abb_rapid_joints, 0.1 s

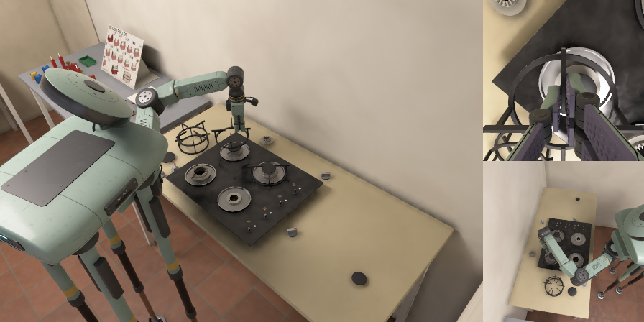R joints -35 108 76 97 71 101 -3, 699 -140 988, 1 1 -100, -89 -45 -1, 4. Torso joints 615. Base. Camera -442 -815 1972, 64 38 -66, 45 -89 -8
MoveAbsJ [-34.7,108.1,76.1,96.7,70.8,101.4,-2.6], vmax, fine, tool0;
g_MoveTo 4.4;
Set_torso [615.4];
Set_base [0.0,0.0,0.0];

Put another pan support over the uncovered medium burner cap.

MoveAbsJ [-33.9,106.7,77.2,100.1,71.2,99.4,-5.3], vmax, fine, tool0;
g_MoveTo 0.0;
